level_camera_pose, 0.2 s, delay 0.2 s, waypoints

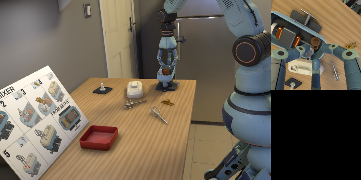R 148 397 1328, 0 100 1, -26 1 -97, 30, tips 0 -23 147, 20 12 147, -20 12 147. Base. Camera 550, -3 37 93, 100 7 0
R537599582500600501474501403030t500500500i500500500m500500500 B500500500

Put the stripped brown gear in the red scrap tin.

R537608582501600500474501403014t500509500i492495500m508495500
